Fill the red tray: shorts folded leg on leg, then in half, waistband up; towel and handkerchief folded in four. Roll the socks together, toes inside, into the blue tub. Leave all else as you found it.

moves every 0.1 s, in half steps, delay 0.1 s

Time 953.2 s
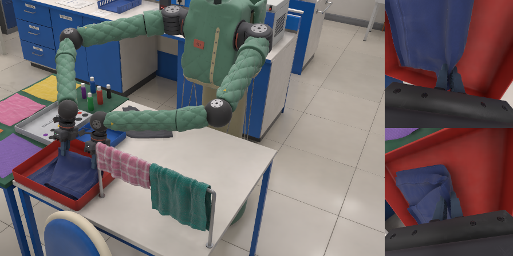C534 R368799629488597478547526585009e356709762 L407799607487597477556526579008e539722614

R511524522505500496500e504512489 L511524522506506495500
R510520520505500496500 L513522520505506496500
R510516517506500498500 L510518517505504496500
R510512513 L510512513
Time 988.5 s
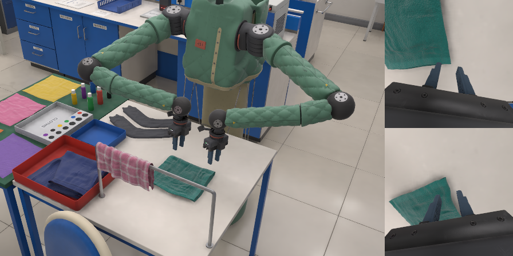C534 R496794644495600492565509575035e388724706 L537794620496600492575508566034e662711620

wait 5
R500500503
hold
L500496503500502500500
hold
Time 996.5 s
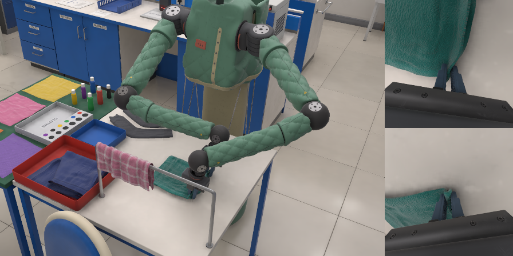C534 R532809615484599495587511451011e432747682 L514809578491599513587515453011e634717608

R495502506 L495502506
L496500505
R494502505 L496500505
L496502505
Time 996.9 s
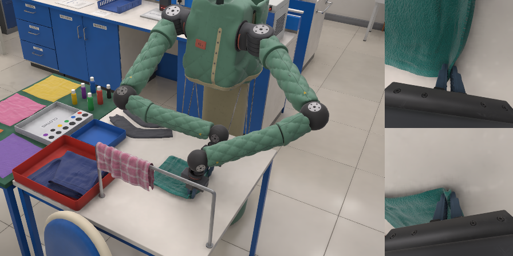C534 R531809615484599495587512452008e432747682 L513809579491599513587514452008e633717607

R496502505
hold
R498502504
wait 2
R498496504 L498494504
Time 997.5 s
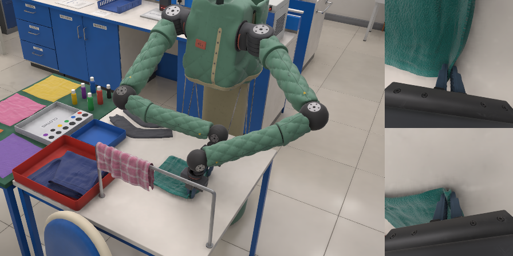C534 R531809615484599495587512452008e431747682 L513809579491599513587514452008e633717607

R496490505 L496488505
R495480506499500498500 L495478506499500498500
R492470506498500497500 L492468509498500497500
R487464510495500494500 L486460511496500491500
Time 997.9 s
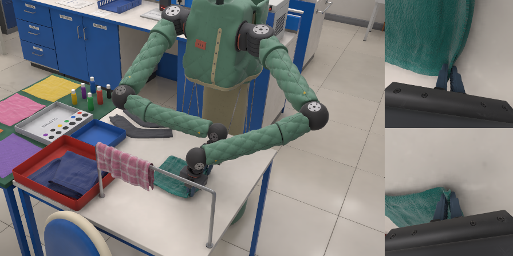C534 R530805616485599495587511451007e429746683 L512805580492599512587513452008e633715607

R481462514494500489500 L480458513493500488500
R475464516493500488500 L474460515492500486500
R474468515492500486500 L475466516492500486500
R475470516492498486500 L472466519492500486500
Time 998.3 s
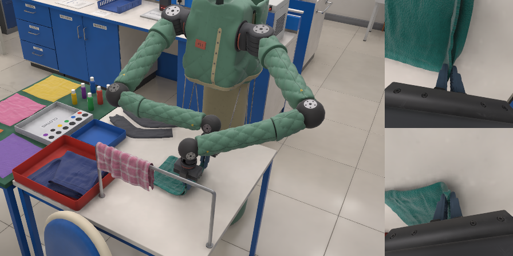C534 R525798619493599490587501451007e420746688 L507797582502600507588502452008e626711604

R472474519493498488500e456498528 L470472520494500485500e442484483
R467476519494500489500 L465472521493500488500
R465476521494500489500 L463474520493500488500
R465480523493500488500 L462478523493500488500
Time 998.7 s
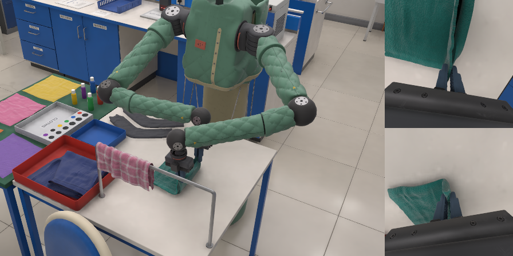C534 R519793622502599485587491452007e410746695 L500792586511599502587491452008e616707602

R462484523493500488500 L462482523493500488500
R464492522493498488500 L462490523493502488500
R467496519493498488500 L461496521493502488500
R465502521493500488500 L462502523493500488500e426504495
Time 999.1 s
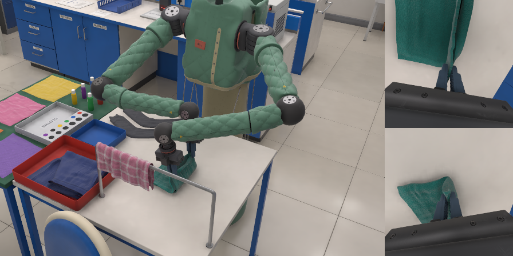C534 R510792627512597479586479454007e400748706 L490790591521598497586480452008e603707600

R467508522493500488500 L462508523493500488500e425500496
R465514521493498488500 L462512523492500486500e424508499
R465514521493498488500 L462514523493500488500e424514502
R465516521493500488500 L464518522493500488500
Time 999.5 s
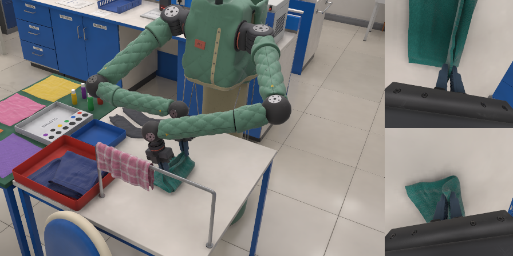C534 R503795631520595476585471455007e391752718 L483793595529595492584471454008e590707599

R470516520493500488500 L467520519493502488500
R473522517493500488500 L470524520494502489500
R475524516494498489500e476512548 L473524517494500489500
R478524514496498491500 L476524515494500492500
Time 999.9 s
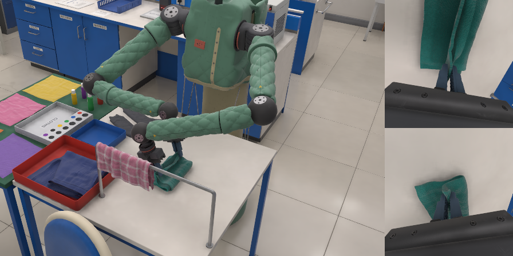C534 R497799634528592471582462457007e385755729 L477799599537592488581462454008e577709601

R482522513495500494500 L481524512495500494500
R489518508496500495500 L489518508496500495500
R495512506498500497500 L494512505498500497500
R498504504 L498504504
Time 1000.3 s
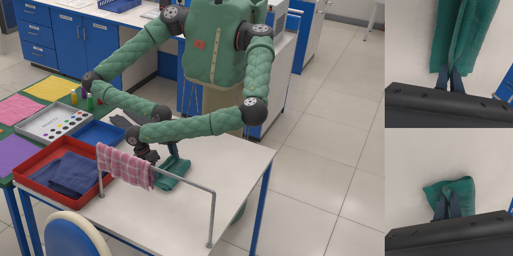C534 R494804636531590469580458458007e383757736 L474803600540590486579458456008e571712602

hold
L501498502
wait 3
R503498500 L503498500
L504498499
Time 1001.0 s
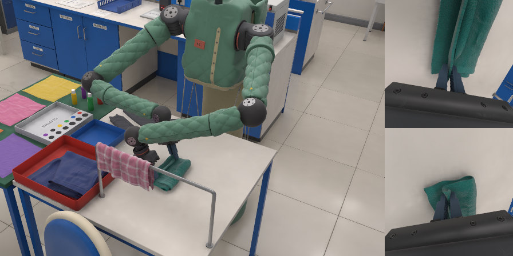C534 R494804636531590469580458458007e383757736 L473804600540590486579458455008e571712602

R503498500
hold
L501496502
hold
L501498502
R500498503502500503500 L500500503502500503500
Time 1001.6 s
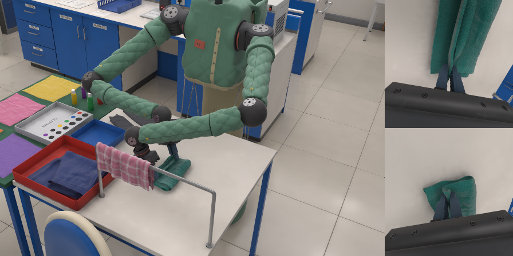C534 R494804636531590469580458458007e383757736 L474804600540590486579458455008e571712602

R498500504505500506500 L498500504503500508500
R498502504506500511500 L498502504506500511500
R496504505507500512500 L496502505507500512500
R496504505509500516500 L495502504509500516500e517510500
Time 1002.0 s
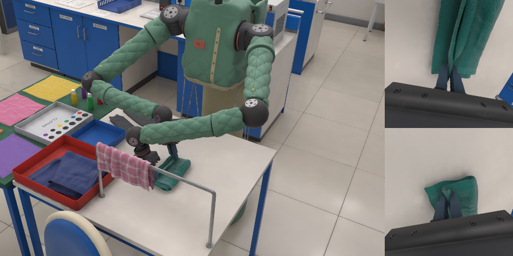C534 R493805636525593473583465457007e384756733 L473804601534594490582465454008e575714602

R498502504510500517506 L497502502509500518506
R501500502509502518500 L501502502509500518500
R500500503509502518512 L500502503509500518512
R500500503510502517500 L498500504510500517500
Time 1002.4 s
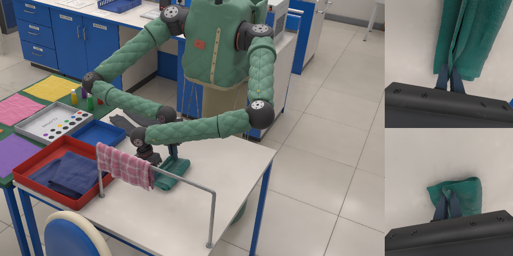C534 R493806637513597479586479454019e387753725 L472805601521598496585479452020e582715601

R492500506512500519500e514480462 L493500508510500517500
R484502512510500520500e509478471 L484500509509498518500
R478500514508502517500 L478502514508498517500
R475500516509502516500 L475500516509500516500
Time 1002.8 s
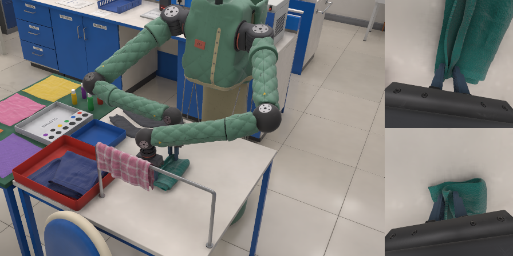C534 R491806638501599485588492453020e388749720 L470806602510599502587492452020e587719602

R474498515508500514500 L475500516508500514500
R474498515504500509500 L476500515504500509500
R476500515504502505500 L478500514502500506500
R476500515504502505500 L480498513502500506500
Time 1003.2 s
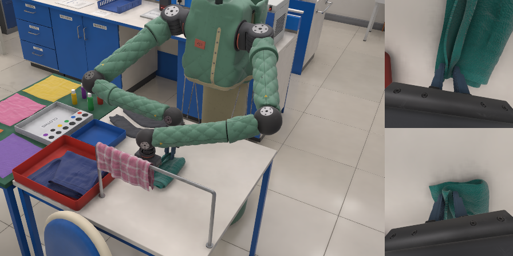C534 R485806641493599490588502452020e387747720 L465806605502600507587502451020e586722602

R482498513 L486498511
R489496508502500503500 L492496509502500503500
R493494508 L496494505
R496490505 L500490503
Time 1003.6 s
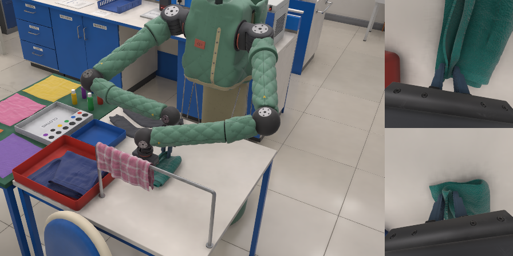C534 R482806643490599492587504451020e386746721 L462806607499600509587505452020e586723603

R498484507 L498484504
R499478508 L498476504
R499472508e494484495 L501472504
R500468507 L501468504e490488497
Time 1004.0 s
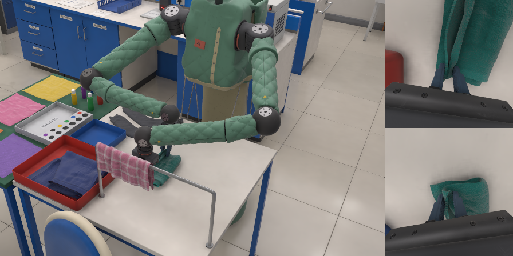C534 R481802644490599492587505451019e384744721 L462802607499600509587505452020e586721602

R502468506 L501468504e490486497
R502470506 L501470504
R502474506 L502476503
R501480504 L501480502
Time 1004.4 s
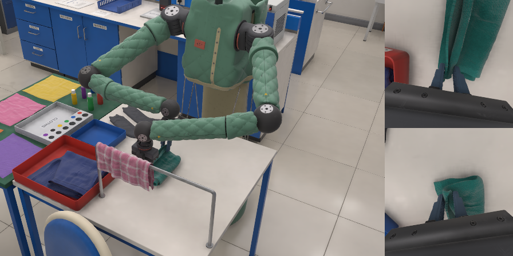C534 R481797645490599492587505451019e383741720 L462797608499600509587505452020e587718601

R501486504 L501486502
hold
hold
R501498502
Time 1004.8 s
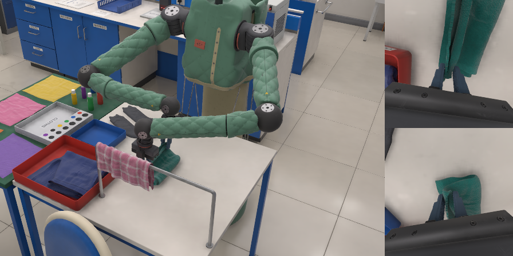C534 R481795645490599492587505451019e383741720 L462795608499600509587505452020e587717601

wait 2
R501502502 L501502502
R500508500 L500506503
R498514501497498500500 L498512501499500498500
R498518501 L498516501
